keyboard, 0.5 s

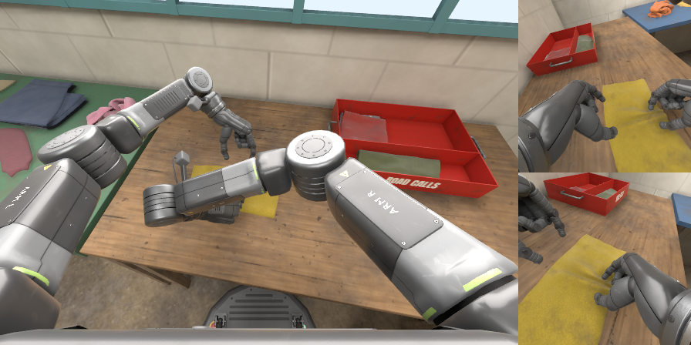R -85 550 291, -1 88 47, 100 3 -4, 19, tips 15 22 124, 16 69 125, 6 43 74, -10 40 66, -21 39 59. L -58 493 412, 1 91 -42, -100 0 -1, 39, tips 15 -9 125, 15 -84 126, 6 -43 74, -10 -40 66, -21 -39 60. Base. Head 0 52. Camera 1369, 0 82 58, 100 0 0

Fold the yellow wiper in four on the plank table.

R> f5 z9 thumb -1 -11 2 index -2 17 2 middle 0 0 3 ring 0 1 2 little 0 0 3
